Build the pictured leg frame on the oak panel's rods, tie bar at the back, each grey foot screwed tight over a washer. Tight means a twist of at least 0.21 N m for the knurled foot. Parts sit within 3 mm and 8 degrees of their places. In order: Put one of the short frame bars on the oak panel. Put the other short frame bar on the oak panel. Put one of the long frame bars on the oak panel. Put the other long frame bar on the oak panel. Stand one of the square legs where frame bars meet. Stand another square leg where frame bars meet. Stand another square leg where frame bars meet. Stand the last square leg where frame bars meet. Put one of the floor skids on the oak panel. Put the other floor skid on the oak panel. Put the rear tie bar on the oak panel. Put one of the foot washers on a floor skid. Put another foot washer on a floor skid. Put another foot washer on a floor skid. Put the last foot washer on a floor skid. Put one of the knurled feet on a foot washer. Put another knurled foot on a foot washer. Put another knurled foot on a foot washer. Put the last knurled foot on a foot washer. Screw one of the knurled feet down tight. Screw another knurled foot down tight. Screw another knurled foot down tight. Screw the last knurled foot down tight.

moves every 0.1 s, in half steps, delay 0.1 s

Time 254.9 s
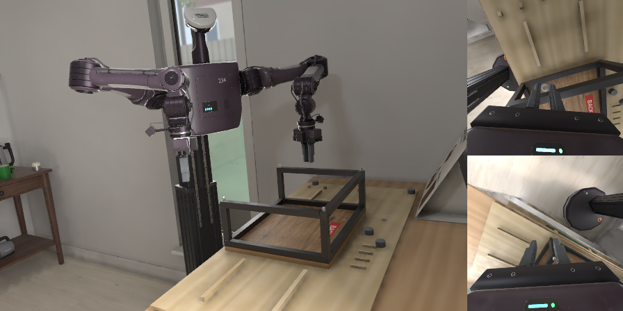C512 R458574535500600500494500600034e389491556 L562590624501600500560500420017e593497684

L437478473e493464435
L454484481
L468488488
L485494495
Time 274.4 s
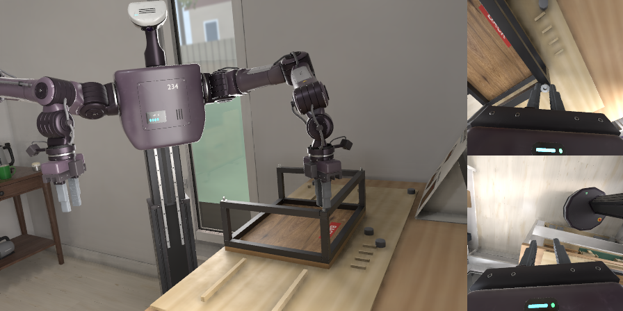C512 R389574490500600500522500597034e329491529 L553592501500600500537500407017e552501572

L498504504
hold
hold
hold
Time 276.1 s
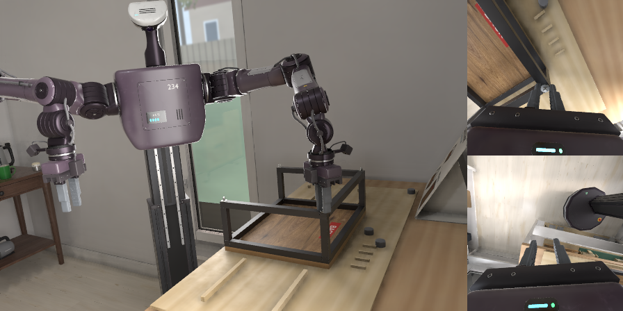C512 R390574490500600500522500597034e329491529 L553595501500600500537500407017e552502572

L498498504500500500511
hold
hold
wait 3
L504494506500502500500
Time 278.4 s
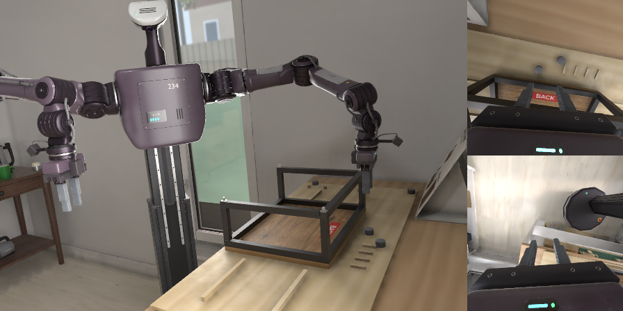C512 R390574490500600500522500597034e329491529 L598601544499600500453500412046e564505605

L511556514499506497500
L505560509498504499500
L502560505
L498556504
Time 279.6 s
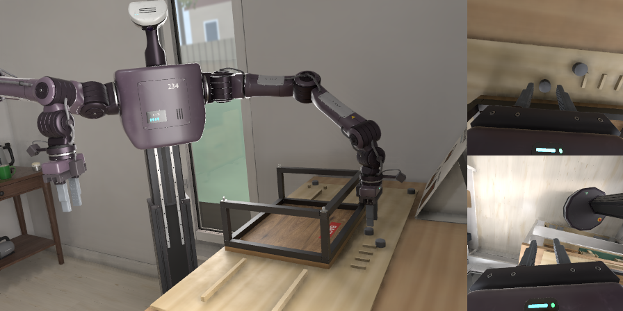C512 R390574490500600500522500597034e329491529 L601627547500600500448500414046e563517599

hold
hold
L498496499
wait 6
L497506503
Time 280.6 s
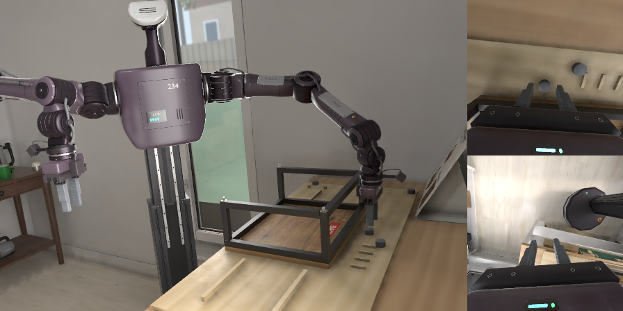C512 R390574490500600500522500597034e329491529 L601627547500600500448500414046e563517598

L496516505
L493522506
L490522507
L489522506
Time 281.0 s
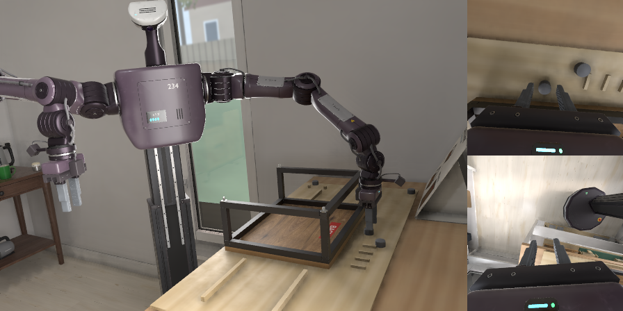C512 R390574490500600500522500597034e329491529 L600632548500600500448500414046e563519598

L489520506
L492516507
L494512504
hold
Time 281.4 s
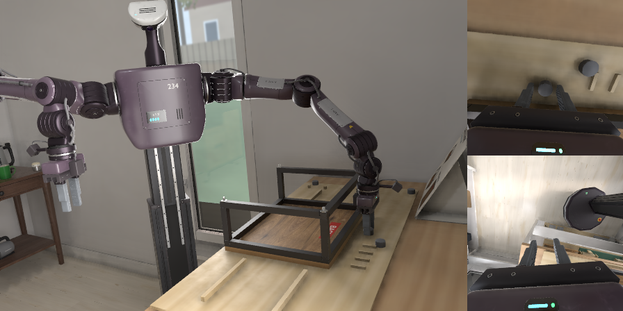C512 R390574490500600500522500597034e329491529 L598636548500600500449500414046e562521597

L497500503
L498498504500500500460
L499498502500500500460
L497498501500502500460
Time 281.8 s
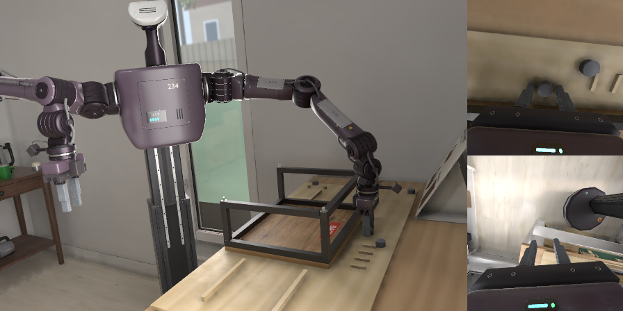C512 R390574490500600500522500597034e329491529 L598636548500600500448500414046e562521597

hold
hold
L499496502500498500462
hold
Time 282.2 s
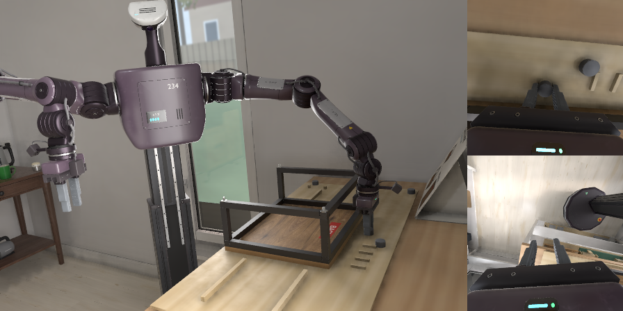C512 R390574490500600500522500597034e329491529 L598636548500600500448500414027e562521597

L497498501
hold
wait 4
L502490501
L505478498
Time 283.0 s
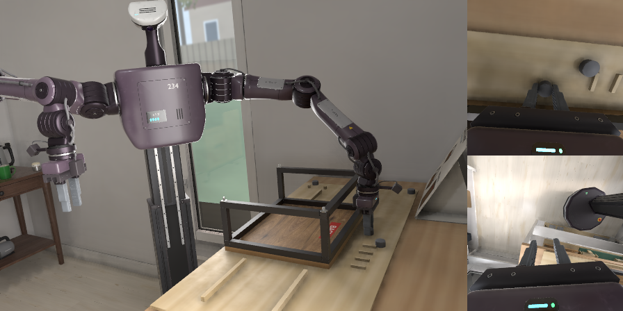C512 R390574490500600500522500597034e329491529 L598635548500600500448500414027e562521597

L505462498
L503448497
L505434498
L506420496
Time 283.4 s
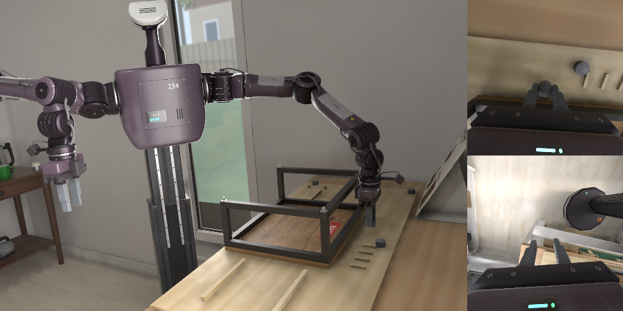C512 R390574490500600500522500597034e329491529 L600625547500600500448500414027e563516600

L501408498
L496398500
L486398502
L473400501
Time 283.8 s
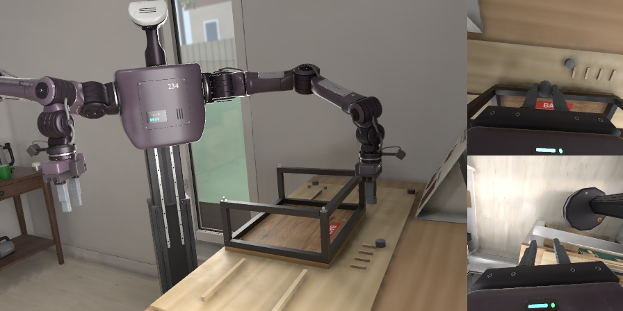C512 R390574490500600500522500597034e329491529 L600604547500600499448499414027e565509608

L458410500
L441422499
L424440498e498482519
L411454496e497472516
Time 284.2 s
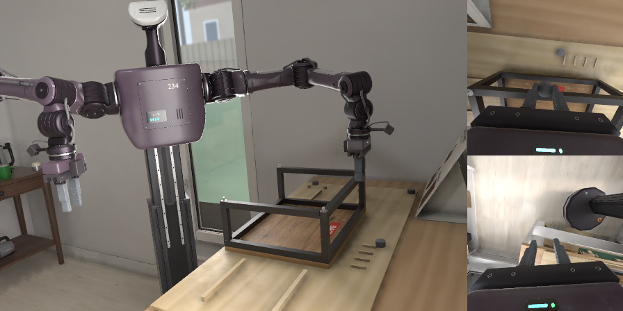C512 R390574490500600500522500597034e329491529 L588587546500600500448500414027e565505615

L402468499e498478510
L395480498e498484504
L393488499e498486495
L393490497e499488488
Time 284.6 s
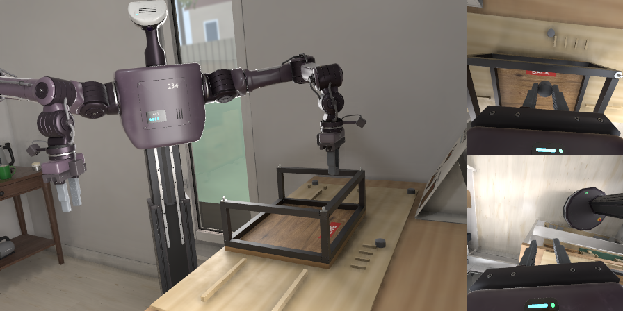C512 R390574490500600500522500597034e329491529 L566581545500600500448500414027e564501618

L393492497e498486479
L393492497e499484473
L393492497e498482466
L393492497e496478456
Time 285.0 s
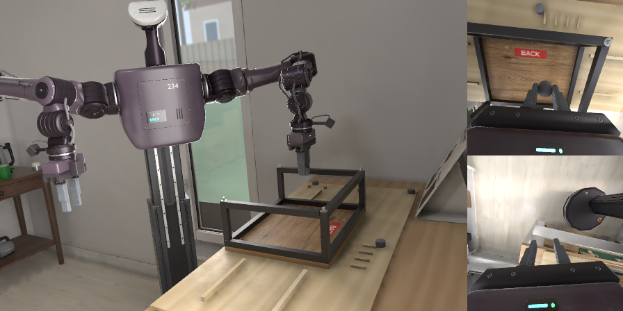C512 R390574490500600500522500597034e329491529 L543580545500600500448500414027e564498613

L393492497e493474448
L393492499
L393492497e483462433
L393492497e473452424
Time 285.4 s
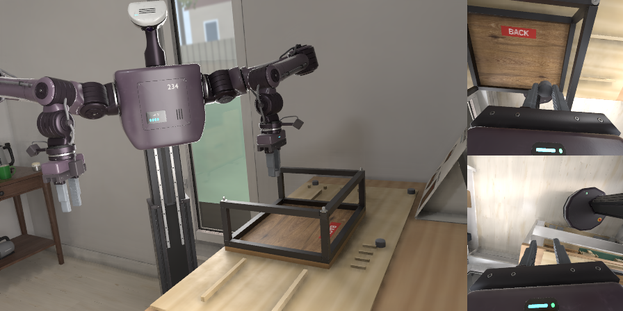C512 R390574490500600500522500597034e329491529 L519578544500600500448500414027e561491601

L393492497e469460420
L395494498e465470418
L404496498e460478420
L418500497e460484429
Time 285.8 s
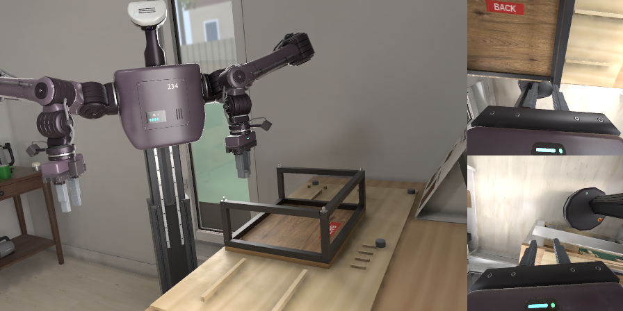C512 R389574490500600500522500597034e329491529 L497577543500600500448500414027e553484583

L436504501
L451508502
L469510501
L480508500
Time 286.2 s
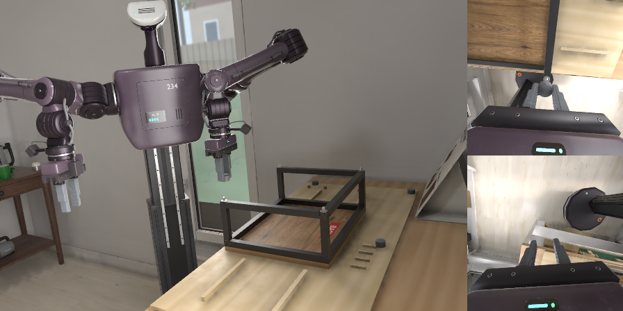C512 R389574490500600500522500597034e329491529 L485579542500600500448500414027e547483573

L490504502499500502500
hold
hold
hold
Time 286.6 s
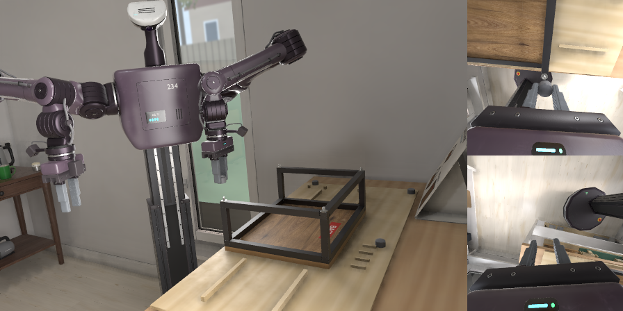C512 R389574490500600500522500597034e329491529 L484580542499600500448499414027e546483572

hold
L503500503
L505500504
L505500504
hold
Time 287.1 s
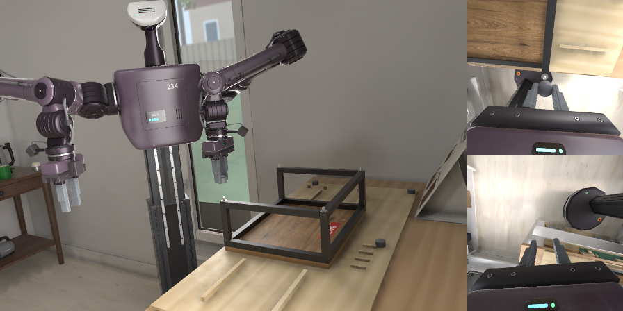C512 R389574490500600500522500597034e329491529 L484580542499600500448499414027e547483572

hold
hold
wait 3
L501510503
L501522503
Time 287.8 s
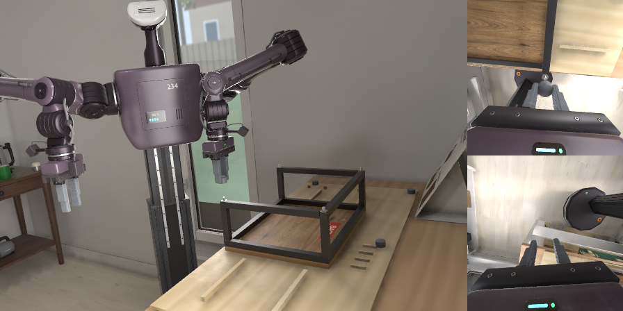C512 R389574490500600500522500597034e329491529 L484581542499600500448500414027e547484572

L501528503
L499532502
L499534502
L501532503e495514487
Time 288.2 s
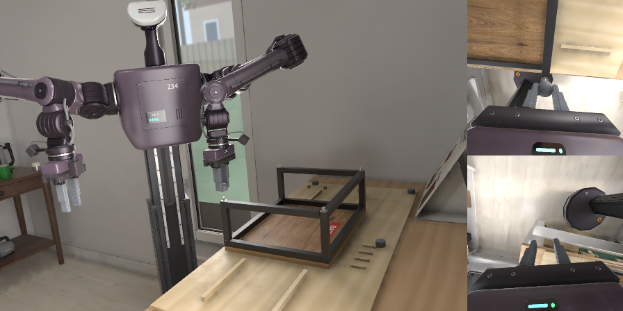C512 R389574490500600500522500597034e329491529 L484588542499600500448500414027e546488569

L501526503e496510489
L500520504e497510492
L501514503
L503508503
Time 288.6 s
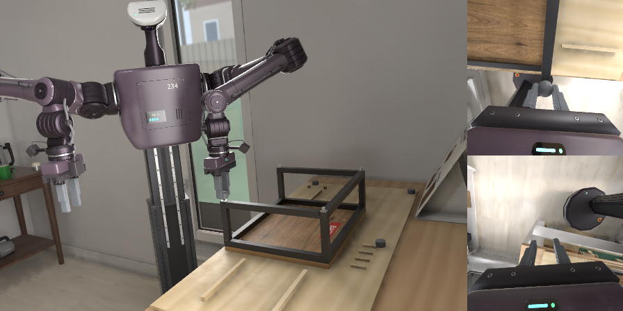C512 R389574490500600500522500597034e329491529 L484593542499600500448499414027e545490567

hold
L501502503
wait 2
L501502503500532500500
L501502503500562500500
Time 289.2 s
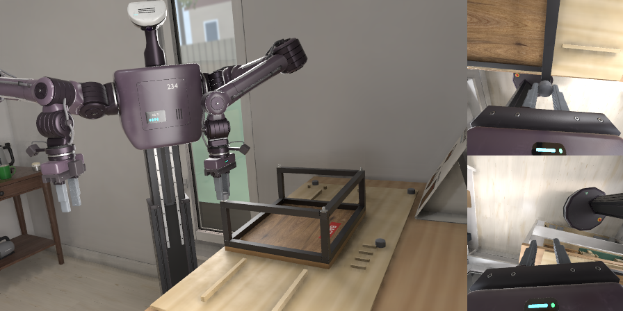C512 R389574490500600500522500597034e329491529 L484593542500600500440500420027e545490567

L501502503500572500500
L501502503499574502500e492488498
L501502503499574502500
L501502503498568499514
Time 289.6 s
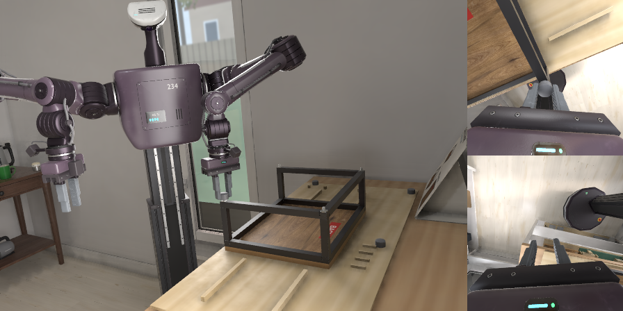C512 R389574490500600500522500597034e329491529 L484593543499600500407500463027e544487567

L499502502498544499500
L499502502499516502500
hold
hold
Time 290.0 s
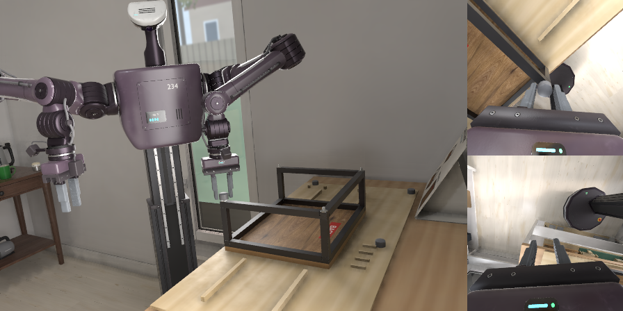C512 R389574490500600500522500597034e329491529 L484593542499600500402499481041e544487567

L501498503
L501496503
L503482503
L505464503
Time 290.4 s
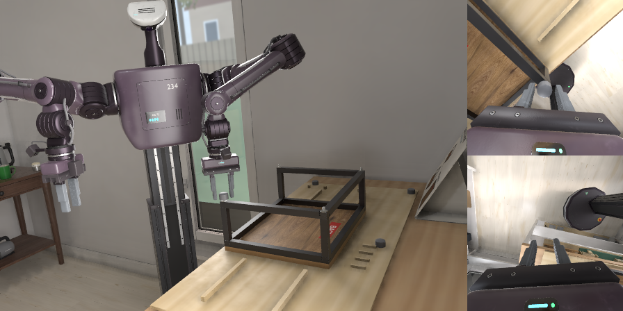C512 R389574490500600500522500597034e329491529 L484592542499600500402499481041e544486568

L515450500500496500500
L527442499500492500504
L546440497500486500500e524470557
L564444494500480500500e529480566
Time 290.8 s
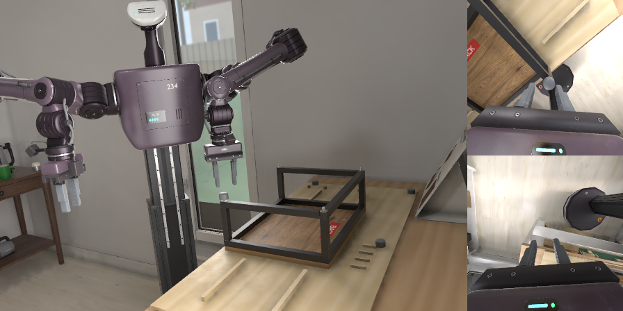C512 R389574490500600500522500597034e329491529 L490580541499600500403499475044e548480577

L581460491500476500500e533502566
L595480489501472498500e535514562
L604500489501468498500e529520555
L607512488500468500500e524524548
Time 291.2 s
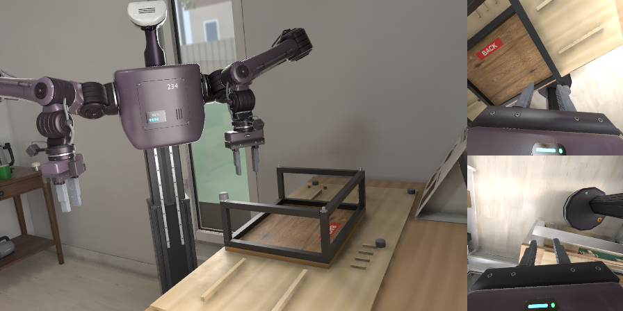C512 R389574490500600500522500597034e329491529 L510575539499600500411499455045e556482592

L605516487500468500500
L604518489501468498500
L604520489501468498500
L605520487501468498500
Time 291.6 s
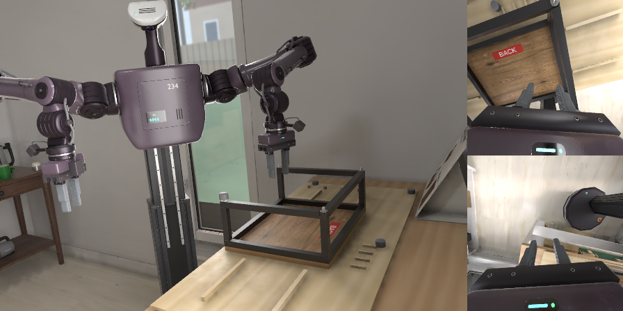C512 R389574490500600500522500597034e329491529 L534579535499600500424499435045e561489601

L603520486499468497500
L603520488499468497500e503510499
L603518486498468499500e500504491
L603518486498468499500e500512485
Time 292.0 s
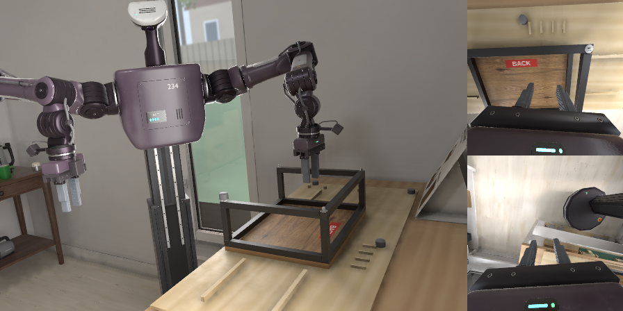C512 R390574490500600500522500597034e329491529 L557584532499600500443500418045e562491602

L603520486501468498500e501524474
L603522488501468498500e498520466
L599528486499470497500e496522461
L592534487499472497500e495532454
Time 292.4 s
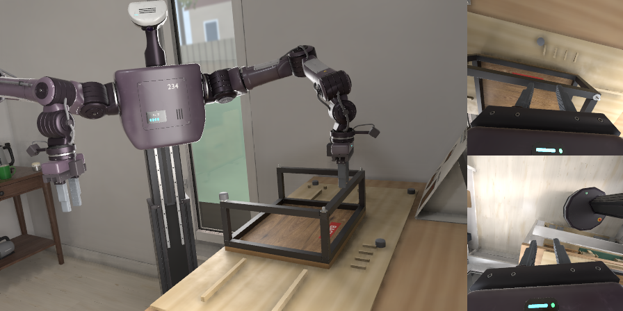C512 R390574490500600500522500597034e329491529 L580589529499600500464500407045e562496597

L578544490498474499500e491532447
L564548490498478499500e489534448
L547552493499484497500e489544453
L533558495499490497500e489548457
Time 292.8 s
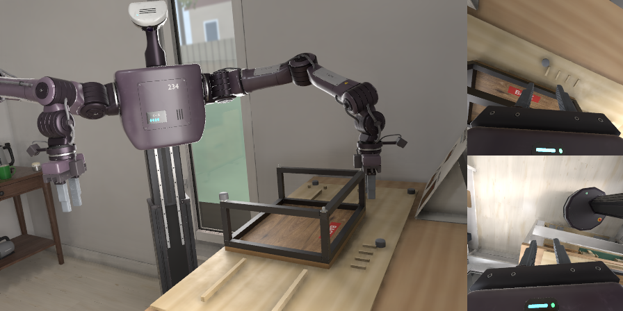C512 R390574490500600500522500597034e329491529 L595600526499600500481500402045e560504587

Re504498495 L521560497498494499500e486550463
L512562499500496500500e482550463
L504562500
L502560501499498497500
